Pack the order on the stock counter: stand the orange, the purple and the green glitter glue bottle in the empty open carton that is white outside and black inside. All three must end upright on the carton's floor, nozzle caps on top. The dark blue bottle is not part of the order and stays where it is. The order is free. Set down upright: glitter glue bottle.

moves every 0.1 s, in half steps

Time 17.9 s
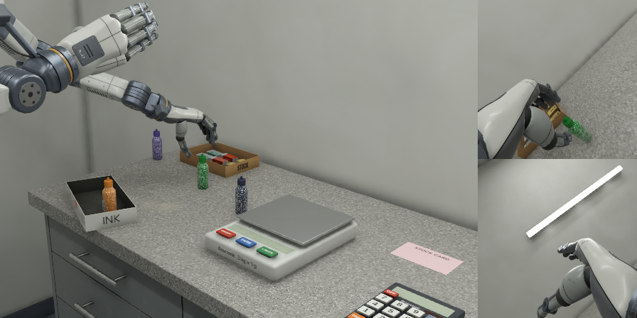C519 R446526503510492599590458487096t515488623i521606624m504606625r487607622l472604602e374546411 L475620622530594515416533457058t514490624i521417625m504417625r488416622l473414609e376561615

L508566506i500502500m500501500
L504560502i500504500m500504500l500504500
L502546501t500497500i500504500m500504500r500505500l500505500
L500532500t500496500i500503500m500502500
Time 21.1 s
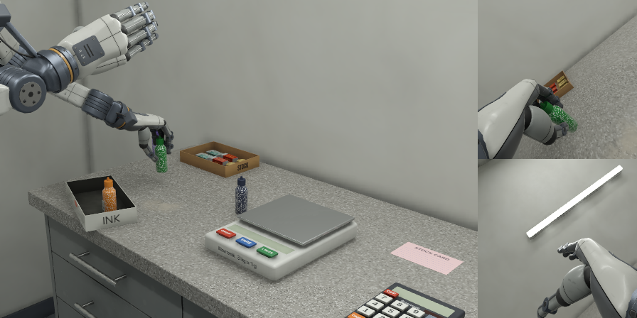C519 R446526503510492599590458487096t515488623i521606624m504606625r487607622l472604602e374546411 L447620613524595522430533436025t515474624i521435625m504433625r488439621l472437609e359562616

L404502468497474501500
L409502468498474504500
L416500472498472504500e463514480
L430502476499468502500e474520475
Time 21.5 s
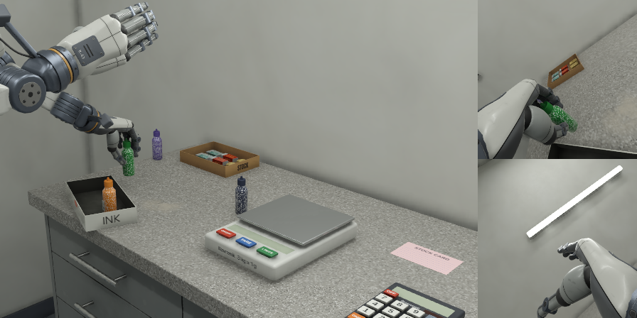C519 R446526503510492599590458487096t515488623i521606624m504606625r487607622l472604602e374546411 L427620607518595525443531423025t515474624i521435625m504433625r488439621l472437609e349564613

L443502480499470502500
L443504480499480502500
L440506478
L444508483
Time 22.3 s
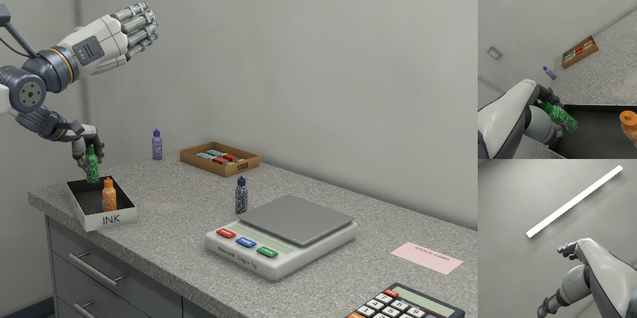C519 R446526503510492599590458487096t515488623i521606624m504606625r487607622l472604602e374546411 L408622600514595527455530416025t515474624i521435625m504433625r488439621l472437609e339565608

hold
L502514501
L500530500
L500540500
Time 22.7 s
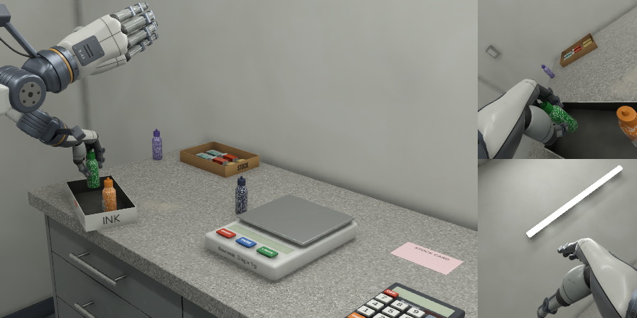C519 R446526503510492599590458487096t515488623i521606624m504606625r487607622l472604602e374546411 L408625600514595527455530416025t515474624i521435625m504433625r488439621l472437609e339566607

L500542500e507514490
L500536500e508512493
L501528498e506510492
L500520500
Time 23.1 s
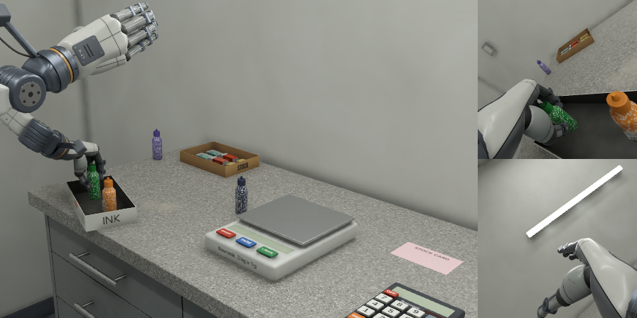C519 R446526503510492599590458487096t515488623i521606624m504606625r487607622l472604602e374547411 L408634600514595527455530416025t515474624i521435625m504433625r488439621l472437609e340569605

L500514500
L500508500
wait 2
Lt501491498i500505499
L499500502t500497500i500502500m500501500
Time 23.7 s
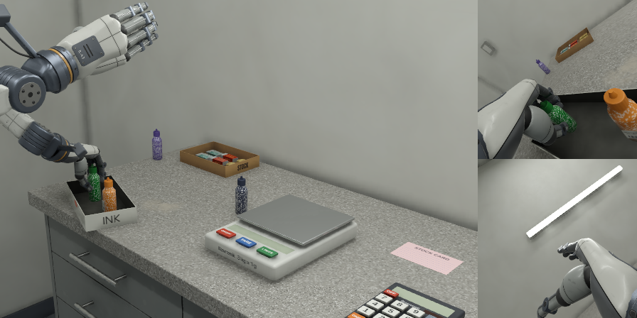C519 R446526503510492599590458487096t515488623i521606624m504606625r487607622l472604602e374547411 L409635600514595527455530416025t515474624i521434625m504433625r488439621l472437609e340569604

Lt500501500i500499500m500499500r500499500l500499500
L499498502t500503500i500497500m500497500r500496500l500496500
L500498500500498500500t500505500i500495500m500495500r500494500l500494500
L500500500t500513500i500486500m500488500r500483500l499484500
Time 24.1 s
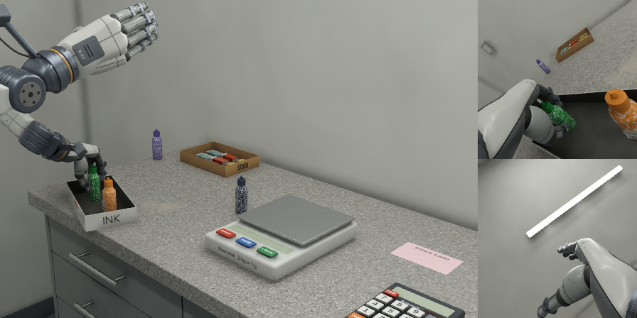C519 R446526503510492599590458487096t515488623i521606624m504606625r487607622l472604602e374547411 L408634600514595527456530416032t515477624i522431625m504430625r488435621l472434609e340569604

Lt500510500i500489500l500487500
Lt500506500r500489500l501489499
Ll501495500
L500496500
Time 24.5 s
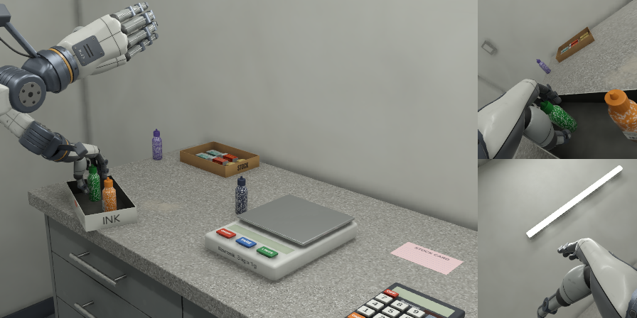C519 R446526503510492599590458487096t515488623i521606624m504606625r487607622l472604602e374547411 L408635600514595527456530416052t515487624i522420625m504420625r487419621l472418609e340569604

L500480500l500499500
L500460500
L500438500
L499422506t500503500i499497500m500497500r500497500l500497500e499472530
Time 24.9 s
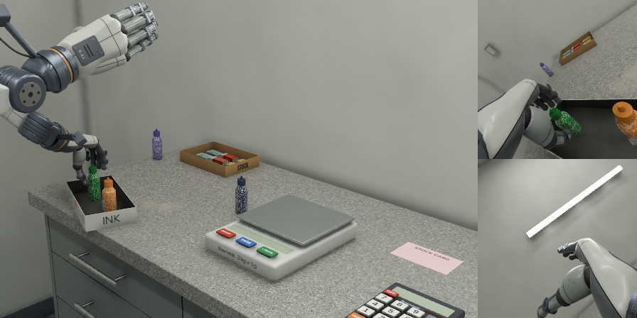C519 R446526503510492599590458487096t515488623i521606624m504606625r487607622l472604602e374547411 L408626600514595527456530415052t515487624i522420625m504419625r487419621l472417609e339567606

L508422526e506460543
L518434551i500497500
L528460573502502501500
L532484588503504499500
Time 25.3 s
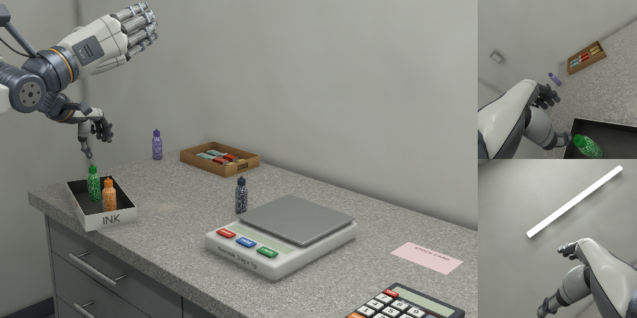C519 R446526503510492599590458487096t515488623i521606624m504606625r487607622l472604602e374546411 L412612610514595527455530416058t515490624i521417625m504417625r487416621l472414609e341557616

L531496594503504499500
L532500592503504499500e515448534
L534500593e518454528
L534500593501502498500e515464520
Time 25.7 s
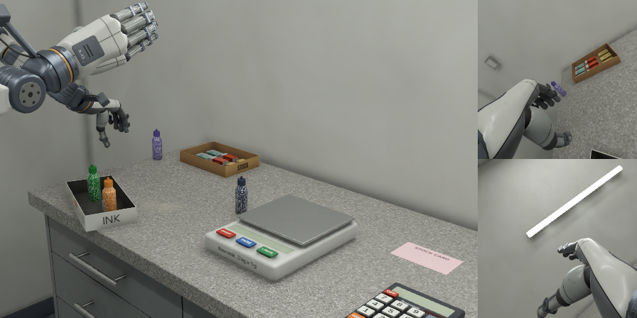C519 R446526503510492599590458487096t515488623i521606624m504606625r487607622l472604602e374546411 L419612631515595528453531417058t515490624i521417625m504417625r487416621l472414609e344545624

L533500595503504499500e513472515
L531500594e518478513
L532500592504502497500e524484511
L534500593504502497500e526486510
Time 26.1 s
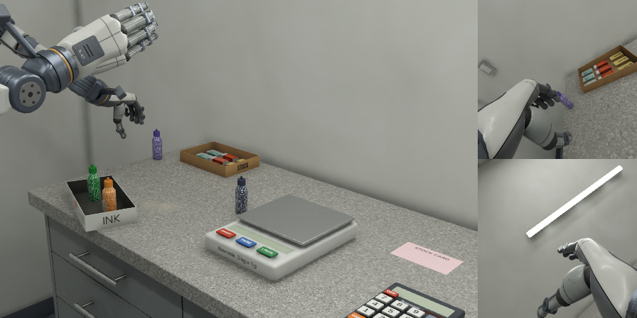C519 R446526503510492599590458487096t515488623i521606624m504606625r487607622l472604602e374546411 L426612651517594528451533419058t515490624i521417625m504417625r487416621l472414609e348540627

L534500593503502499500e531488510
L532498588503502499500e534496507
L527498579503504499500e529498505
L522500570
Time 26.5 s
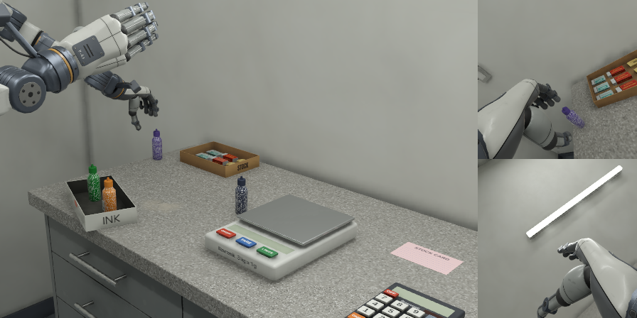C519 R446526503510492599590458487096t515488623i521606624m504606625r487607622l472604602e374546411 L433612669518594529450534420058t515490624i521417625m504417625r487416621l472414609e355538628

L518500557503502499500
L517500543
L509502524
L503500508
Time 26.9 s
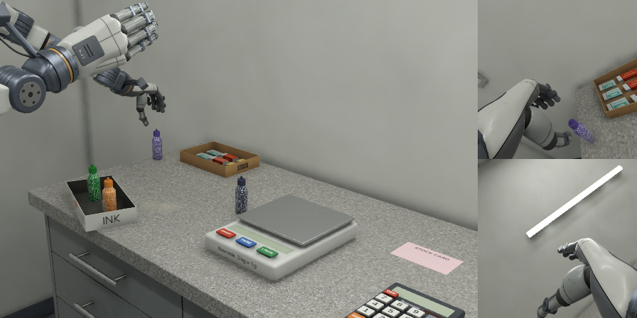C519 R446526503510492599590458487096t515488623i521606624m504606625r487607622l472604602e374547411 L437612680519594529449535421058t515490624i521417625m504417625r487416621l472414609e359541628

hold
hold
L503520508
L507542514
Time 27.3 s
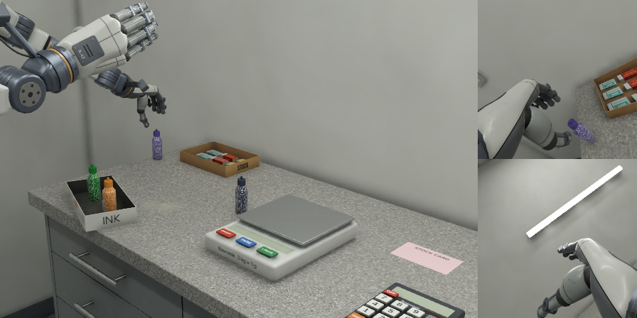C519 R446526503510492599590458487096t515488623i521606624m504606625r487607622l472604602e374547411 L437615681519594530449535421058t515490624i521417625m504417625r487416621l472414609e360543627

L510558516
L508566515t500495500i500505500m500505500r500504500l500504500
L507568510t500494500i500502500m500501500
L503560504501500498500i500504500m500504500r500504500l500504500
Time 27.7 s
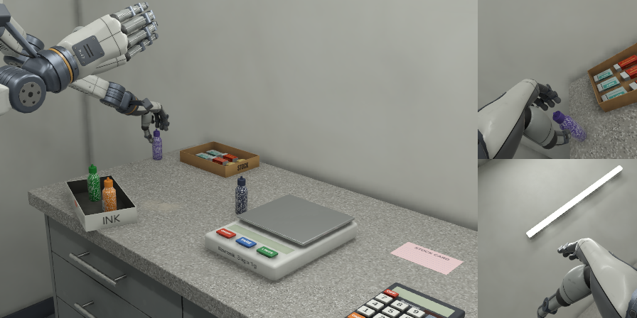C519 R446526503510492599590458487096t515488623i521606624m504606625r487607622l472604602e374547411 L438629684518594529449535421051t515485624i521419625m504419625r487420621l472418609e367557620

L502548501i500504500m500504500r500506500l500505500
L500534500t500496500i500503500m500502500l500505500
L500518500i500504500m500504500
Lt500496500i500505500m500505500r500505500l500505500
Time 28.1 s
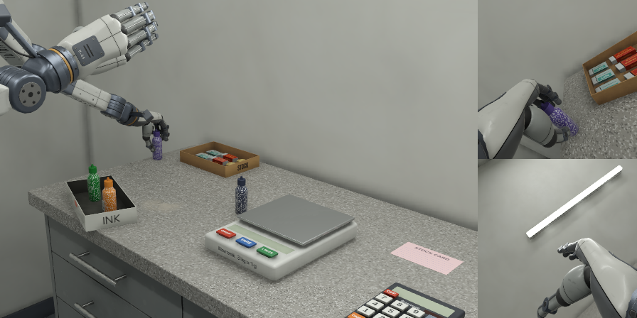C519 R446526503510492599590458487096t515488623i521606624m504606625r487607622l472604602e374547411 L439635684519594529449535421042t515481624i521424625m504424625r487425621l472424609e372563615

Lt500496500i500505500m500505500
Lt500496500i500505500m500505500r500504500l500505500
Lt500496500i500505500m500505500r500504500l500505500
Lt500496500i500505500m500505500r500504500l500505500
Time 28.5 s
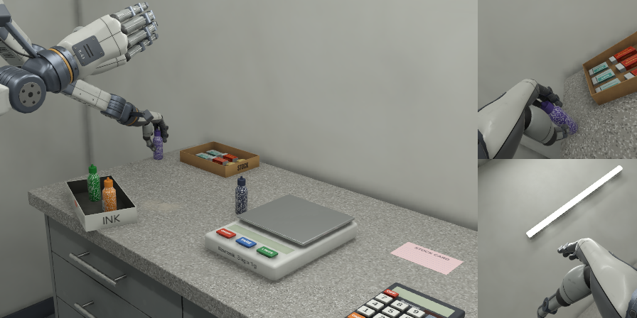C519 R446526503510492599590458487096t515488623i521606624m504606625r487607622l472604602e374547411 L438635684519594529449535421031t515477624i521431625m504431625r487431621l472430609e372563615

Lt500496500i500505500m500505500r500504500l501505500
Lt500496500i500505500m500505500r500504500l501506500
Lt500499500i500501500m500501500r500505500l500504500
Lt500494499i500502499m500501499
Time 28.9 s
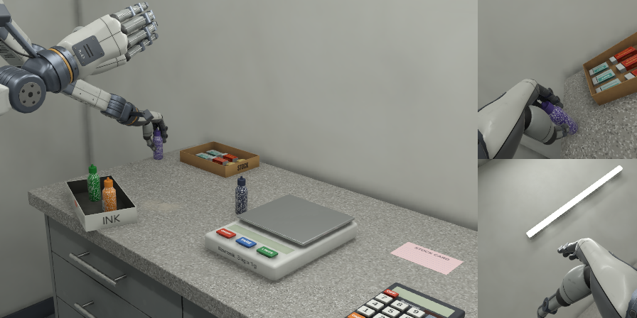C519 R446526503510492599590458487096t515488623i521606624m504606625r487607622l472604602e374547411 L438635684519594529449535421028t515476625i521434626m504433626r487437621l472437609e372563615

Lt501488497i500504498m500502498
Lt501486496i499506498m500504498
Lt501488497
Lt500493498m501504499r500501500
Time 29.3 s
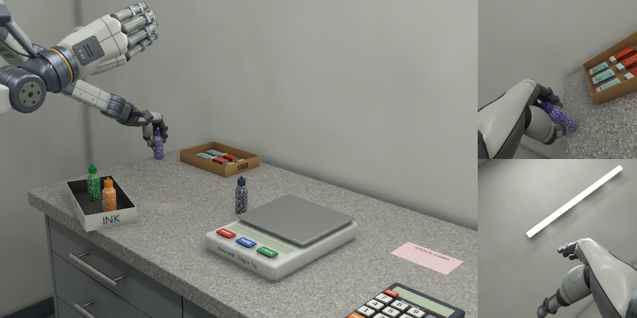C519 R446526503510492599590458487096t515488623i521606624m504606625r487607622l472604602e374547411 L438635684519594529449535421025t516474624i521434625m503433625r487438621l472437609e372563615

Li500505499
hold
L500496500t500491498
L499478502
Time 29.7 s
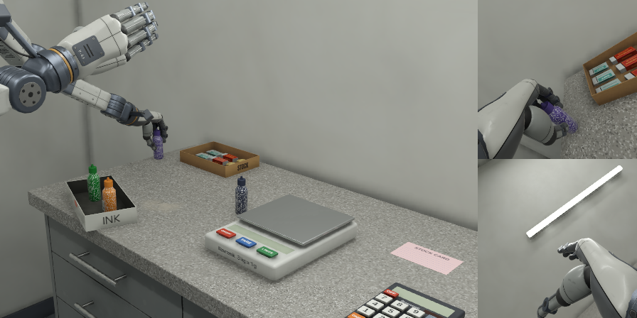C519 R446526503510492599590458487096t515488623i521606624m504606625r487607622l472604602e374547411 L438635684519594529449535421026t515475624i521434625m504433625r488439621l472437609e372563615

L499458502
L499434497e460444543
L495416491
L491414476t501489498i500505499
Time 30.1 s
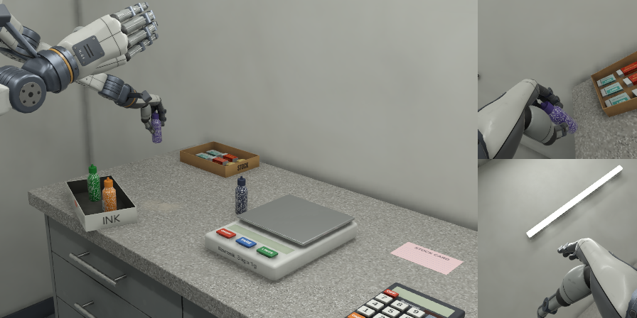C519 R446526503510492599590458487096t515488623i521606624m504606625r487607622l472604602e374547411 L438619683519593530450536421026t515475624i521434625m504433625r488439621l472437609e363552623

L489418462499500502500t501487497i500506499m500504499e470402541
L489440453497502501500e481404531
L491466445497506501500i499507498m500505499l500501500e488440516
L491480443497510501500r500501500e472480502
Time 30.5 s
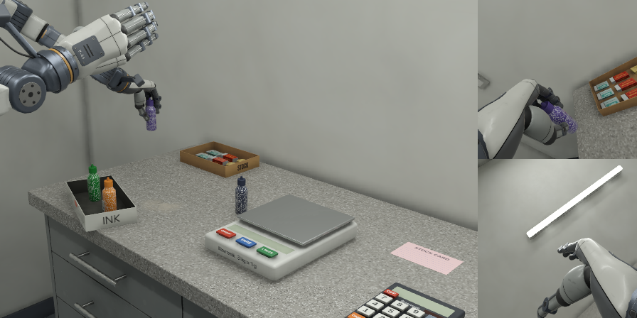C519 R446526503510492599590458487096t515488623i521606624m504606625r487607622l472604602e374546411 L436608672519594529447535423025t515474624i521435625m504433625r488439621l472437609e358534630

L488484437497512501500e449510491
L478490419499518502500e428536479
L475492407500522500500e420552467
L475496402500520500500e429550462
